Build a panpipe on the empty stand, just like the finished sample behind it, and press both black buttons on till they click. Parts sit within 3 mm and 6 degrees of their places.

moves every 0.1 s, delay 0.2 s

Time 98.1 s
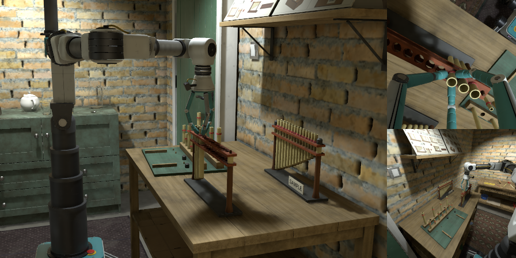C512 R508588624499600502468497595018t500486699i512507700m486508699e435513566

hold
Ri503501500m498501500
hold
hold
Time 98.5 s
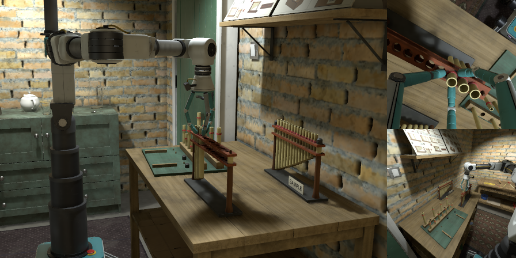C512 R508588624499600502468497595028t500481699i517510700m482510699e435513566

hold
R499491501
R499482503t500499500
R499471509
R498466518
R498470530
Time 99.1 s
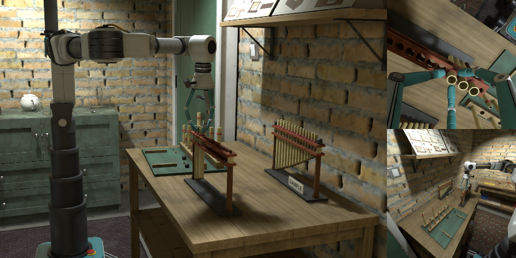C512 R508584624499600502468497595028t500480699i517510700m482510699e435513566

R498478542
R498490555
R498499564e532488530
R497505569
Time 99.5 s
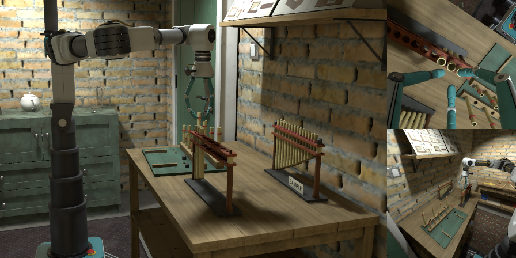C512 R508575634499600502468498595028t500479699i517510700m482510699e440510570

R497507572
R497508572500500500500
R497509572
R497509572
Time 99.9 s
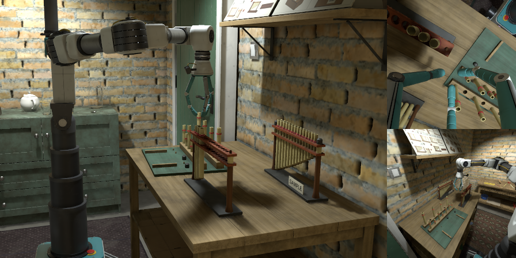C512 R508576656499600502468498595028t500479699i517510700m482510699e451507580

R497509572500500499500e531496550
R497508573e529495553
R497508573e526496554
R496508572e524499557
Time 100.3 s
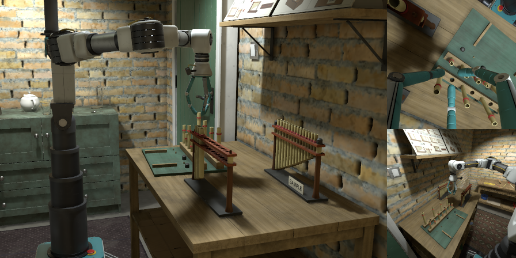C512 R508579679499600501468499595028t500479699i517510700m482510699e463506596

R497508572e521499559
R497508572500500500500
R497508572
R497508573
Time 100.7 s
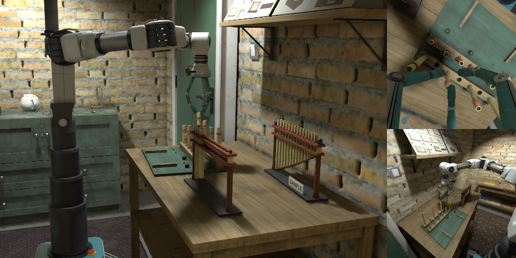C512 R507581700499600501468499595028t500479699i517510700m482510699e471505615

R497509573e508504566
R497508572500499499500e504503568
R497508572e500504569
R496508572e496505571
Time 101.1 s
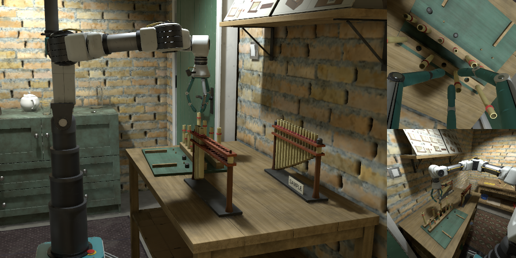C512 R507584726499600500468499595028t500479699i517510700m482510699e476507637

R496508571e492508570
R497508567e488507567
R497507559
R498505546
